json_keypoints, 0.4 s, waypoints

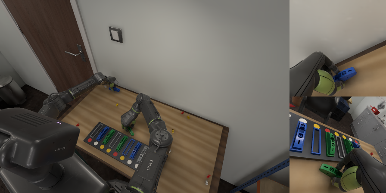R 414 100 34, -5 3 -100, -93 35 5, 5, tips 15 32 125, 16 60 127, 7 44 74, -10 40 66, -21 39 59. L 619 427 33, 4 1 -100, -94 -34 -5, 5, tips 15 -31 125, 16 -59 127, 7 -43 74, -10 -40 66, -21 -39 60. Base. Camera 78 -280 883, 53 40 -74, 59 -80 -1
{"right": {"points": [419.8, 96.5, 153.4, 426.0, 95.5, 32.9, 402.6, 104.3, 34.2], "thumb": [15.2, 31.6, 124.8], "index": [15.9, 59.6, 126.5], "middle": [6.6, 43.8, 74.1], "ring": [-10.3, 40.5, 66.2], "little": [-21.5, 39.1, 59.3]}, "left": {"points": [613.3, 425.0, 152.9, 606.9, 422.2, 32.4, 630.4, 430.9, 33.6], "thumb": [14.7, -31.1, 124.8], "index": [15.7, -59.0, 126.6], "middle": [6.6, -43.3, 73.8], "ring": [-10.0, -39.9, 65.8], "little": [-21.2, -39.4, 59.8]}, "base": [0.0, 0.0, 0.000]}

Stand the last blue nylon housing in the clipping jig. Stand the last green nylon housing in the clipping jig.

{"right": {"points": [418.1, 90.7, 196.3, 421.9, 90.0, 76.0, 403.6, 97.9, 77.0], "thumb": [17.1, 49.7, 118.5], "index": [18.8, 43.0, 119.4], "middle": [6.6, 43.8, 71.1], "ring": [-10.3, 40.5, 62.1], "little": [-20.5, 39.1, 56.3]}, "left": {"points": [605.4, 414.0, 197.0, 601.0, 412.3, 76.7, 620.2, 417.9, 77.6], "thumb": [17.0, -49.2, 118.7], "index": [18.8, -41.6, 119.5], "middle": [6.6, -43.3, 70.8], "ring": [-10.0, -39.9, 62.8], "little": [-20.4, -39.5, 55.7]}, "base": [0.0, -0.1, 0.000]}
